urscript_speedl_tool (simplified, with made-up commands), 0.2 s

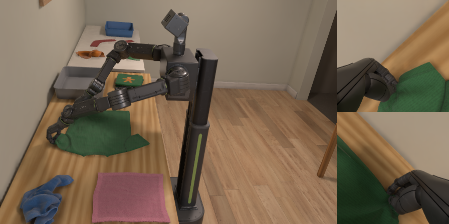R -457 952 1759, 0 100 0, -99 0 -13, 0, tips 12 42 100, 22 46 104, 3 49 105, -10 44 102, -23 46 92. L -509 951 1423, 0 100 0, 99 0 12, 0, tips 10 -43 100, 16 -48 105, 4 -44 103, -10 -43 102, -23 -44 92. Base. Camera 964, 4 46 89, 100 -10 0

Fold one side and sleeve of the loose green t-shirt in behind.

right: speedl(in_tool([0.000, 0.000, 0.000, 0.00, 0.00, 0.00]), a=5)
right: rq_move(255)
right: set_thumb([0.000, 0.000, 0.000])
right: set_index([0.000, 0.000, 0.000])
right: set_middle([0.000, 0.000, 0.000])
right: set_ring([0.000, -0.005, 0.000])
right: set_little([-0.002, -0.005, 0.000])
left: speedl(in_tool([0.000, 0.000, 0.000, 0.00, 0.00, 0.00]), a=5)
left: rq_move(255)
left: set_thumb([0.000, 0.000, 0.000])
left: set_index([0.000, 0.000, 0.000])
left: set_middle([0.001, 0.007, -0.002])
left: set_ring([0.000, 0.000, 0.000])
left: set_little([0.000, 0.006, 0.000])
set_base([0.000, 0.000, 0.00])
